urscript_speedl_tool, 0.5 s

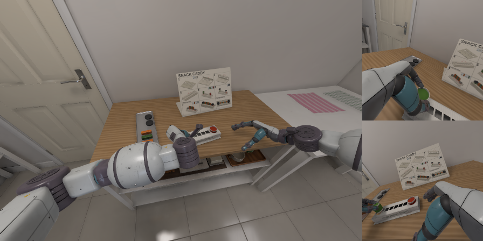R 312 505 412, -77 64 -1, -1 0 100, 119, tips 21 -14 152, 30 128 154, 6 130 155. L 12 504 437, 38 70 60, 85 0 -53, 23, tips 22 -28 153, 22 -87 154, 9 -56 79. Camera 1389, 0 68 73, 100 0 0

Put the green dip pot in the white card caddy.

speedl(in_tool([0.000, 0.000, 0.000, 0.00, 0.00, 0.00]), a=5) # right
rq_move(0) # right
set_thumb([0.000, 0.000, 0.000]) # right
set_index([0.000, 0.000, 0.000]) # right
set_middle([0.000, 0.000, 0.000]) # right
speedl(in_tool([-0.050, 0.001, 0.048, 0.00, 0.00, 0.00]), a=5) # left
rq_move(238) # left
set_thumb([0.000, 0.000, 0.000]) # left
set_index([0.000, 0.000, 0.000]) # left
set_middle([0.000, 0.000, 0.000]) # left
